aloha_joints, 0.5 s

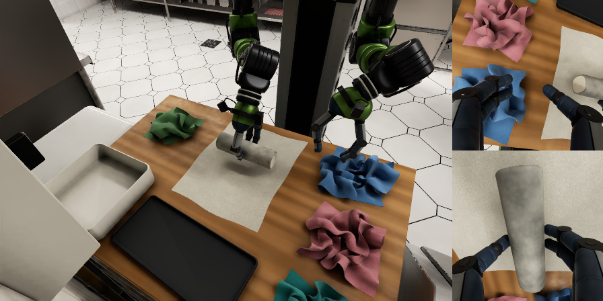R joints -34 5 108 -24 -76 -147, 499 4 57, 6 0 -100, -100 2 -6, 45, tips 0 -32 145, 12 31 146, -12 31 146. L joints 17 -13 130 51 -93 85, 463 220 113, 50 -5 -86, 12 -98 13, 44, tips 0 31 145, 12 -30 146, -12 -30 146. Torso joints 686. Base. Camera 960 251 600, -57 -39 -72, -50 87 -7
[0.297, -0.231, 2.277, 0.892, -1.618, 1.482, 0.35, 0.000, 0.031, 0.145, 0.012, -0.030, 0.146, -0.012, -0.030, 0.146, -0.594, 0.091, 1.879, -0.419, -1.327, -2.562, 0.36, 0.000, -0.032, 0.145, 0.012, 0.031, 0.146, -0.012, 0.031, 0.146, 0.686, 0.000, 0.000, 0.000]

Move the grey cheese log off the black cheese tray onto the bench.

[0.297, -0.230, 2.276, 0.892, -1.618, 1.482, 0.35, 0.000, 0.031, 0.145, 0.012, -0.030, 0.146, -0.012, -0.030, 0.146, -0.621, 0.048, 1.894, -0.428, -1.320, -2.540, 0.24, 0.000, -0.017, 0.141, 0.012, 0.018, 0.143, -0.012, 0.018, 0.143, 0.686, 0.000, 0.000, 0.000]
